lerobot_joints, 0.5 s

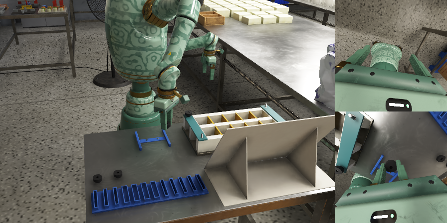R joints -23 119 -90 98 46 40 -109, -10 -658 929, 0 0 -100, -67 -74 0, 29. L joints 28 -6 -38 87 64 -140 94, 411 13 836, 0 0 -100, 0 -100 0, 110. Torso joints 375. Base. Camera -263 -1676 1545, 22 86 -47, 97 -24 1
{"right_j1.pos": -22.7, "right_j2.pos": 118.9, "right_j3.pos": -90.0, "right_j4.pos": 98.2, "right_j5.pos": 45.8, "right_j6.pos": 39.7, "right_j7.pos": -108.8, "right_grip.pos": 26, "left_j1.pos": 28.0, "left_j2.pos": -5.8, "left_j3.pos": -37.9, "left_j4.pos": 87.3, "left_j5.pos": 63.5, "left_j6.pos": -139.5, "left_j7.pos": 94.2, "left_grip.pos": 100, "t1.pos": 375.3, "forward.pos": 0.0, "left.pos": 0.0, "turn_left.pos": 0.0}

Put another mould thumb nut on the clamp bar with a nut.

{"right_j1.pos": -30.5, "right_j2.pos": 122.5, "right_j3.pos": -70.6, "right_j4.pos": 90.6, "right_j5.pos": 28.1, "right_j6.pos": 37.8, "right_j7.pos": -116.3, "right_grip.pos": 0, "left_j1.pos": 28.0, "left_j2.pos": -5.7, "left_j3.pos": -38.0, "left_j4.pos": 87.2, "left_j5.pos": 63.4, "left_j6.pos": -139.1, "left_j7.pos": 94.0, "left_grip.pos": 100, "t1.pos": 376.4, "forward.pos": 0.0, "left.pos": 0.0, "turn_left.pos": 0.0}
